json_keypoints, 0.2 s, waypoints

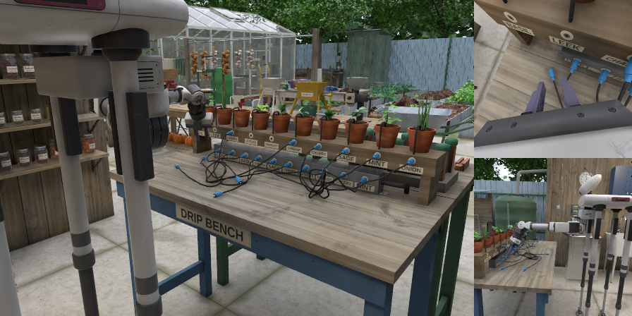R 780 377 114, 42 29 -86, 57 -82 0, 31. Base. Camera -272 -782 438, 71 65 -26, 67 -74 -1
{"arm": {"points": [730.2, 342.7, 217.9, 765.7, 398.2, 114.4, 794.8, 356.0, 114.4]}, "base": [0.0, 0.0, 0.000]}

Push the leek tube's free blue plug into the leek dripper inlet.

{"arm": {"points": [740.1, 350.7, 166.1, 772.6, 408.1, 62.7, 803.9, 367.7, 62.7]}, "base": [-0.1, 0.0, 0.000]}
